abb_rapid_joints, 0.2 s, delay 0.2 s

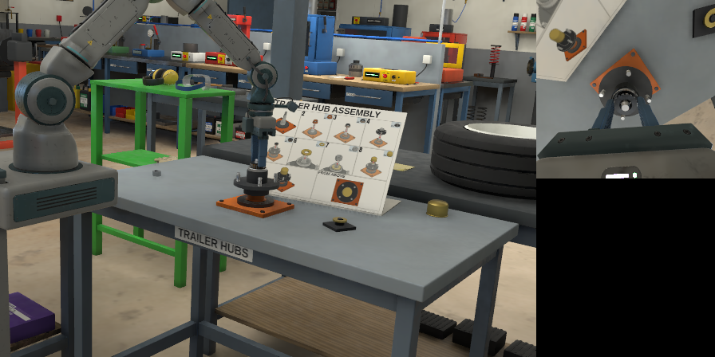R joints 22 37 -15 99 13 45 -10, 506 -290 949, 1 -1 -100, -55 -84 0, 41. Torso joints 554. Base. Camera -862 -1286 1290, 80 56 -22, 59 -81 6
MoveAbsJ [22.0,36.6,-15.0,98.8,12.7,45.5,-9.9], vmax, fine, tool0;
g_MoveTo 41.1;
Set_torso [554.1];
Set_base [0.0,0.0,0.0];

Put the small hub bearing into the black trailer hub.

MoveAbsJ [22.1,37.0,-14.9,99.0,12.9,44.7,-10.1], vmax, fine, tool0;
g_MoveTo 31.1;
